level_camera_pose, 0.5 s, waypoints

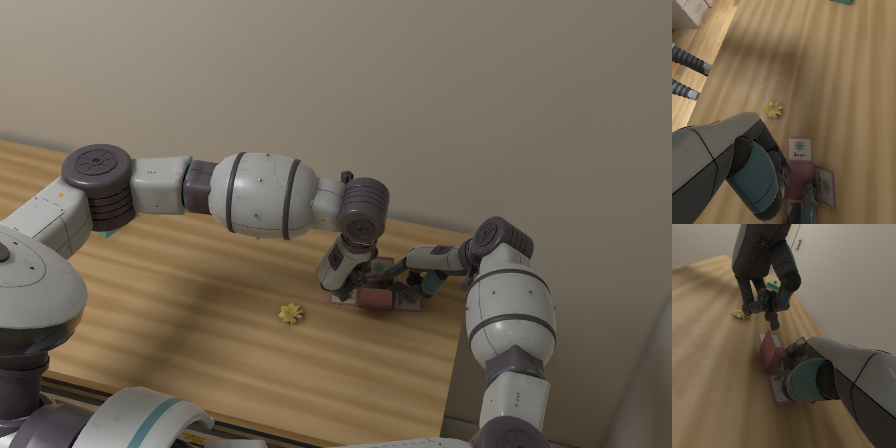R 197 1227 1071, -13 99 -7, -75 -6 65, 0, tips 44 96 117, 40 134 150, 7 49 80. L 85 1156 1064, 49 79 36, 75 -59 29, 0, tips 30 -55 100, 26 -60 154, 8 -54 93. Base. Camera 2055, 2 69 73, 100 -3 0
R549807518487599493425494565000t500500500i500500500m500500500 L521789516549579536575441529000t500500500i500500500m500500500 B500500500

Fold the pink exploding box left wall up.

R552803516489599498424493565000i501501500 L509791519559580515581441497000t501500500
